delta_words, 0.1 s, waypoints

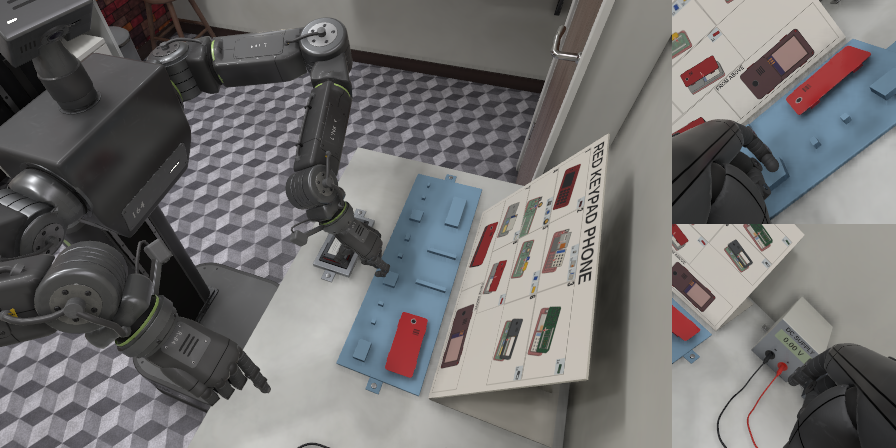R -170 521 187, 0 100 0, 93 0 -37, 61, tips 13 -11 103, 13 89 104, 5 37 63, -9 34 56, -18 33 50. L -4 721 449, -4 100 -6, -92 -1 39, 35, tips 13 -7 93, 12 -72 94, 6 -37 62, -8 -34 55, -18 -33 50. Camera 760, -6 78 62, 100 7 0

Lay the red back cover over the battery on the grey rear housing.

R away 1 tipaway 0 open 1t500500500i500500500m500500500r500500500l500500500 L right 41 down 1 near 75 tipnear 2 cw 1 tipleft 1 close 1t499500501i500500500m500500500r500500500l500500500
